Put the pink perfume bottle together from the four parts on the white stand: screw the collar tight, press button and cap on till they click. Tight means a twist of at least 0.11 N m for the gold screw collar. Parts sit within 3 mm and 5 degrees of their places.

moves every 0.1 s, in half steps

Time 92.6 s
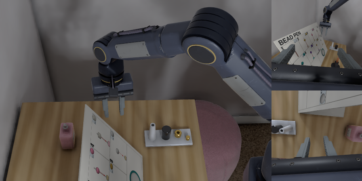C550 R481735420501599484402498482034e525637391 L507694297464513593593500536110e566626236

R573504512533412508500
R575502506519410506500
R576502503506408503500
R577504501503408501500
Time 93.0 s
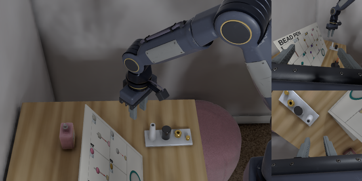C550 R501735422499600500442499419034e539625392 L507694297464513593593500536110e566626236

R577506501502408499500
R580506502502406499500
R582508503500410500500
R582512503499420498500
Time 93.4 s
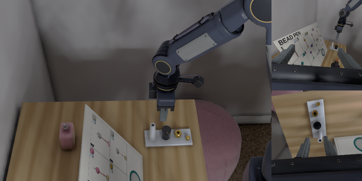C550 R519737422499600500506500400034e553619400 L507694297464513593593500536110e566626236

R576516504501436497500
R560522503502462499500
R535522502502484499500
R514520502
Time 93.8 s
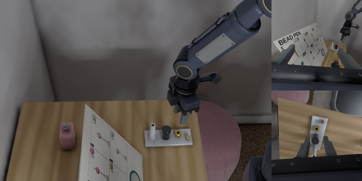C550 R531741421499600500532500405034e560617403 L507694297464513593593500536110e565626236

R502514504
hold
hold
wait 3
R498502505
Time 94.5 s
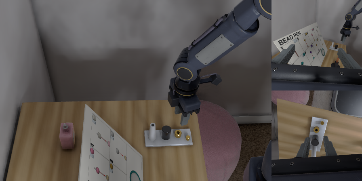C550 R531742421500600500531500405034e559618403 L507694297464513593593500536110e565626236

hold
hold
hold
R495520503
R495540503
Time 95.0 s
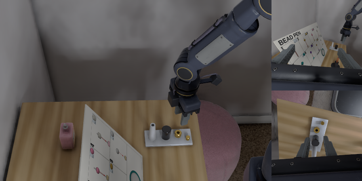C550 R531743422500600500531500405034e557618404 L507694297464513593593500536110e565626236

R496558505
R496568505500500500500
R496570502
R496566502
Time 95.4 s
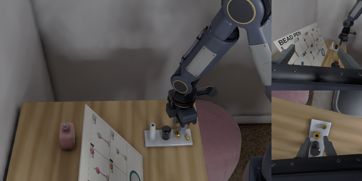C550 R531757422500600500531500405034e544627407 L507694297464513593593500536110e566626236

R498550501
R498534501
R498516501
hold
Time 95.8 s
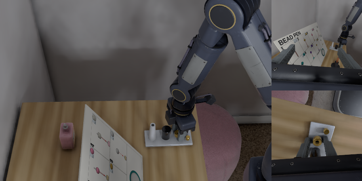C550 R531764422500600500531500405034e539632410 L507694297464513593593500536110e566626236

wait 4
R497502499
hold
hold
hold
R497502499499500498483
hold
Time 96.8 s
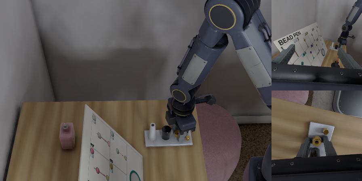C550 R531764422500600500531500405034e539632410 L507694297464513593593500536110e566626236

hold
hold
hold
hold
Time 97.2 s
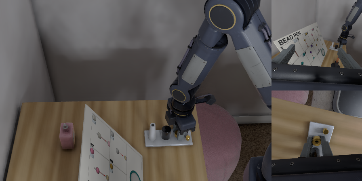C550 R531764422500600500531500405021e539632410 L507694297464513593593500536110e566626236

R496492502500500500495
R496474502
R494448501500494500500
R488422502500486500500e606428474
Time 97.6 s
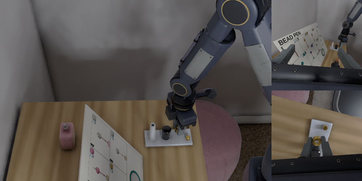C550 R530755422500600500535500406021e544627408 L507694297464513593593500536110e566626236

R471410504500468500500
R449414506499448498500
R428430513499434498500
R410452517499428498500
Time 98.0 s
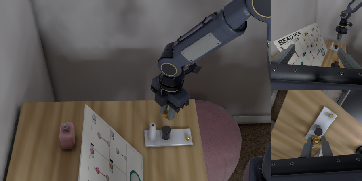C550 R521739422500600499564500423021e555620404 L507694297464513593593500536110e566626236

R396470517502426499500
R391488516501426502500
R389496517500426500500
R388500515500426500500 L496502497
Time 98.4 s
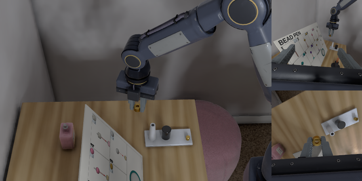C550 R498735426501600500595499470021e545626406 L507694297464513593593500536110e566626236

R388500510501426502500
R387500509501426502500
R387500504501426502500
R386500501499424503500
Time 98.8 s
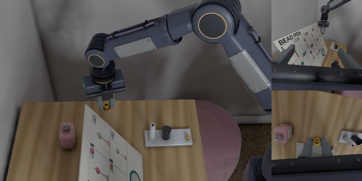C550 R475734427501600500597499525021e531638409 L507694297464513592593500536110e566626236

R384500493499424503500
R384500484501428502500e473530496
R390502474501440502500e473526487
R403508465501460502500
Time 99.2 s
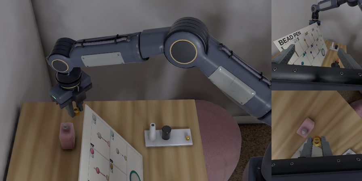C550 R450735421501600500568500573021e518655407 L507694297464513593593500536110e566626236

R425514469501476502500
R451520483502490504500
R471518497
R482512505
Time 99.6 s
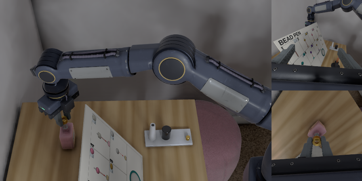C550 R444738417499600501563500578021e512664403 L507694297464513593593500536110e566626236

R485508506
R487508505
hold
hold
R488502502
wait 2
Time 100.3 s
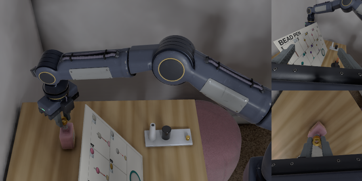C550 R443739417499600501563500578021e512665403 L507694297464513593593500536110e566626236

R488502504
R490504503
R492514502499500498500
R494524501
R492528502
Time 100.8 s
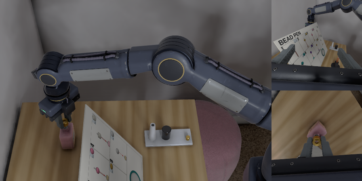C550 R444742417499600500563500578021e511666404 L507694297464513593593500536110e566626236

R490528503
R488526504
R487520505
R487524505
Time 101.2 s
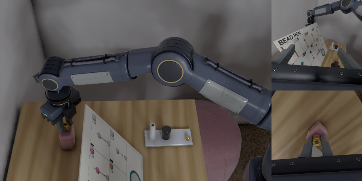C550 R444745417499600500563500578021e511667404 L507694297464513593593500536110e566626236

R487528505
hold
R488508504
hold
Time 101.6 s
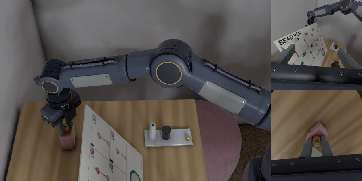C550 R444748417499600500563500578021e511669404 L507694297464513593593500536110e565626236

hold
R488510504499526498500
R488510504499558498500
R488510504499584498500
